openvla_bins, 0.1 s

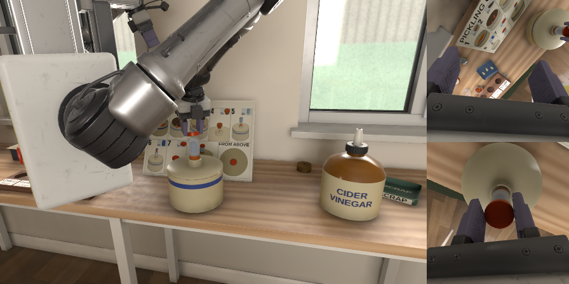R -67 -40 811, -6 85 52, 92 -15 35, 38. L -220 -359 945, 39 83 39, 26 31 -91, 94. Base. Camera 466, -3 -94 -33

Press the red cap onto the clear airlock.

128 129 128 128 128 128 88 128 128 128 128 128 128 254 128 128 128
